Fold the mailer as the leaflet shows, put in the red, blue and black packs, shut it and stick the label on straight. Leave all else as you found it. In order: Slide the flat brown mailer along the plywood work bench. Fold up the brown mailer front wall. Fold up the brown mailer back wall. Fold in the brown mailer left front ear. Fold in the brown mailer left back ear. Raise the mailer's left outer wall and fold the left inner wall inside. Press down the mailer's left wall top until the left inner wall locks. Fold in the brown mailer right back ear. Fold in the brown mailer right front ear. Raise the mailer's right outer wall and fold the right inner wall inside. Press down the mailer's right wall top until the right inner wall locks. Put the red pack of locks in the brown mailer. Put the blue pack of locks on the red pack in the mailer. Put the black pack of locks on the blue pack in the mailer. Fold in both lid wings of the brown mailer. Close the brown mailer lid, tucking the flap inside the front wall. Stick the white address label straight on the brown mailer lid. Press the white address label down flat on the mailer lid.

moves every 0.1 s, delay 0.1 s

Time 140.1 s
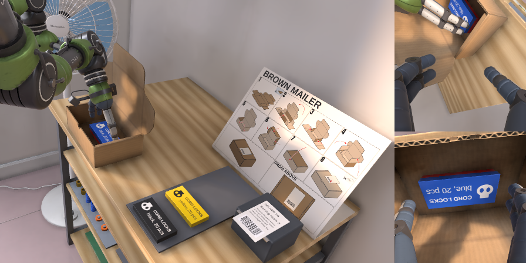C533 R449645464509599514441494580126t500425646i512574647m488574647e429574386 L415624499575561474442579520069t500544645i512457647m488457647e345578432

R520464452511485499500
R531477439506485499500
R541488431501489500500
R545496428498494500500
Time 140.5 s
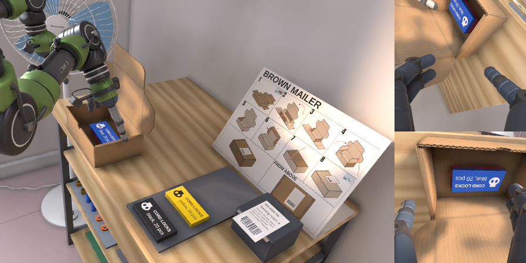C533 R456633448507596527428486568126t500425646i512574647m488574647e428580362 L415624499575561474442579520069t500544645i512457647m488457647e345578432

R548501427495499500500
R550505425493502499500
R550508426491503499500
R549511427490505500500
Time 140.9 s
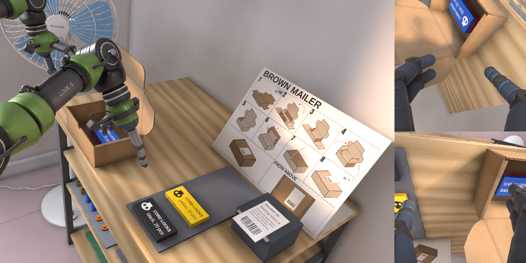C533 R472633423506597522427489567126t500425646i512574647m488574647e424581344 L415624499575561474442579520069t500544645i512457647m488457647e345578432

R545515431489506501500
R542519435489509502500
R538526440488512504500
R533530446488514505500
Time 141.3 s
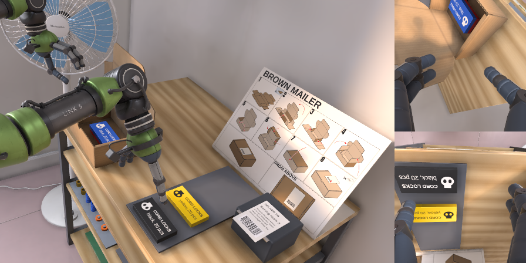C533 R486639399504599510433495574126t500425646i512574647m488574647e418580339 L415624499575561474442579520069t500544645i512457647m488457647e345578432

R523523463491511504500
R512513480
hold
hold
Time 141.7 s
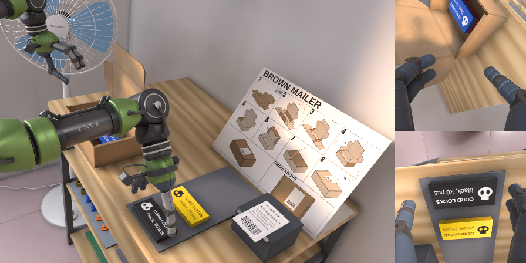C533 R493646387500600501441499581126t500425646i512574647m488574647e419580343 L415624499575561474442579520069t500544645i512457647m488457647e345578432

hold
hold
hold
hold
R500500500
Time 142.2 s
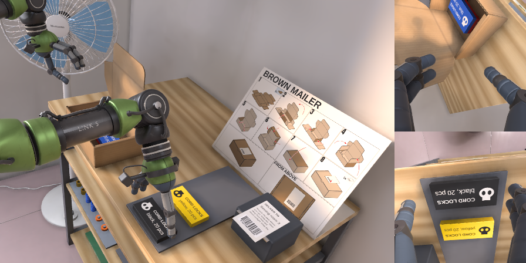C533 R493646387500600500442500581126t500425646i512574647m488574647e419580343 L415624499575561474442579520069t500544645i512457647m488457647e345578432

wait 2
R500513505
R501526508
R501530508
R500524504
